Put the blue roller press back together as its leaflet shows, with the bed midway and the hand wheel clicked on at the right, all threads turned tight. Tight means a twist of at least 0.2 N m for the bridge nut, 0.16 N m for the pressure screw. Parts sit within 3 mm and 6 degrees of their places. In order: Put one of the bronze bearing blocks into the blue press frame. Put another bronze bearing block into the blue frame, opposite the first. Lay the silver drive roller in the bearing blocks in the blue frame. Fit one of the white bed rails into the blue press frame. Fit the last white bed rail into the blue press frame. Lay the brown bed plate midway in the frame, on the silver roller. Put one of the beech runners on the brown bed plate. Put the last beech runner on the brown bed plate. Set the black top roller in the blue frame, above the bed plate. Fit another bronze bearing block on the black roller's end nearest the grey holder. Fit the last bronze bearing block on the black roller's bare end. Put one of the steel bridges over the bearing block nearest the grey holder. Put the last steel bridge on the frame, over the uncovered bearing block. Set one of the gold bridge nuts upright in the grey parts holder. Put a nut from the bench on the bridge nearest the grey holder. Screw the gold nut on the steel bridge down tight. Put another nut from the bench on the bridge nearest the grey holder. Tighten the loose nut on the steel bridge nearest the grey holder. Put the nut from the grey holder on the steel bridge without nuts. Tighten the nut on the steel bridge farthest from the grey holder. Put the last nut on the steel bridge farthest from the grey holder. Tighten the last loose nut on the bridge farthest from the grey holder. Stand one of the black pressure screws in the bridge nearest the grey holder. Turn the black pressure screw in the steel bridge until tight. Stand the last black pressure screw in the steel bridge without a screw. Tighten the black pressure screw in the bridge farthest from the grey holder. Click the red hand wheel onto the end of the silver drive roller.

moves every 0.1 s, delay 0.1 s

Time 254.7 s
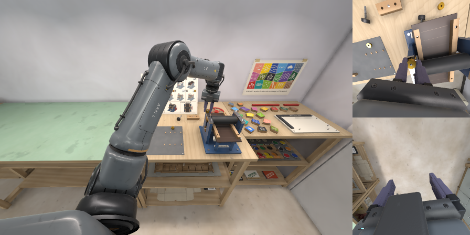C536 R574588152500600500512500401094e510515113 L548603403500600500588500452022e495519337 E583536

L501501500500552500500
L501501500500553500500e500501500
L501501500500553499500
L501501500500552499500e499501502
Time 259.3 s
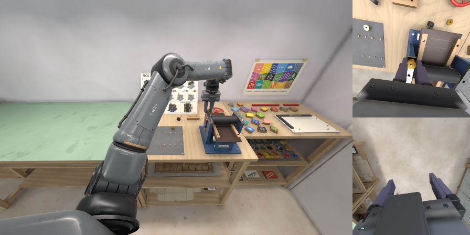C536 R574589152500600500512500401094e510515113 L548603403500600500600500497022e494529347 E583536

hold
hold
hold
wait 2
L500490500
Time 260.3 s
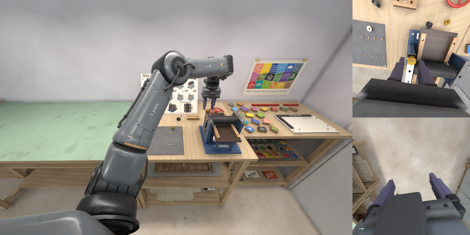C536 R574588152500600500512500401094e510515113 L546597404500600500600500496036e494526345 E583536

L466504518500508500500
L460509521500512501500
L458511523500515501500
L457512524500516500500
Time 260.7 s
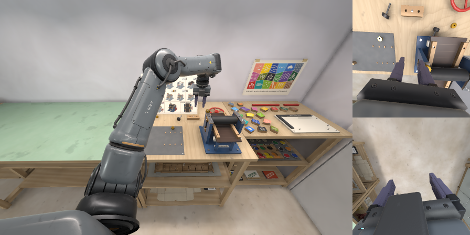C536 R574589152500600500512500401094e510515112 L533599411500600500599500484036e487526347 E583536

L457513524500516500500
L457514524500516500500
L458515523500517500506
L458516523501517500500
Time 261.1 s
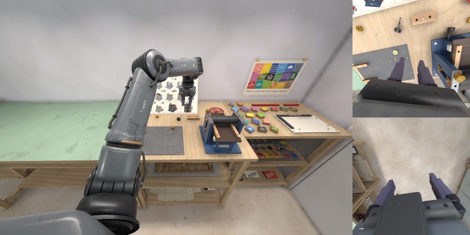C536 R574589152500600500512500401094e510515112 L514605422500600499592500460036e478527352 E583536

L458516523501516500500
L458517523500516500500
L459518523500516500500
L459519523501516500500
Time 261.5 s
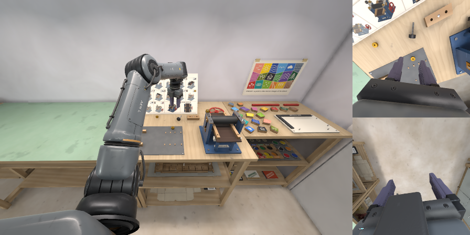C536 R574589152500600500512500401094e510515112 L496612432500600499579500438042e471531355 E583536

L460520523501517500500
L460522522500517500500
L461524522500516500500
L463527521501515500500
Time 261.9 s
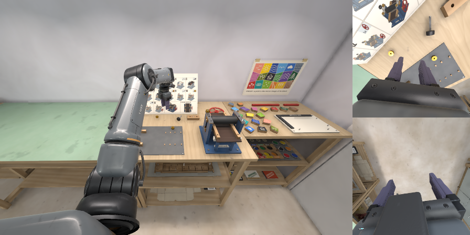C536 R574589152500600500512500401094e510515112 L477621442500600499560499420042e467540360 E583536

L466530520501515500500
L472533517501511500500
L480534512500507500500
L490529507
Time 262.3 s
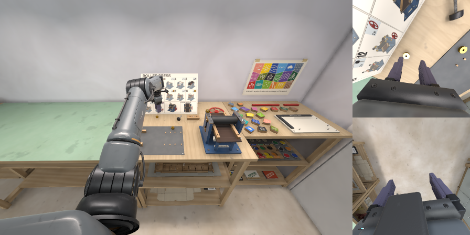C536 R574589152500600500512500401094e510515112 L463634451500600500542500409042e463554366 E583536

L497521503
L500510501
L500503500501500500500
hold
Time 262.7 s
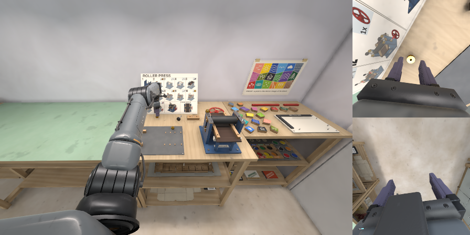C536 R574588152500600500512500401094e510515113 L460644453500600499539499408042e462562368 E583536

hold
hold
L500506500
L500513501
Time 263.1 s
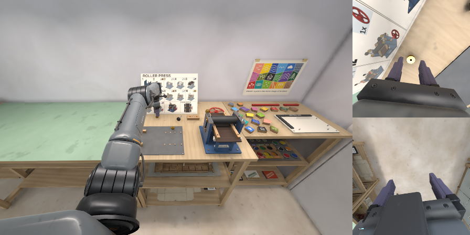C536 R574589152500600500512500401094e510515113 L460644453500600500539500408042e461561368 E583536

L499517500
L499514500
L500508500
hold
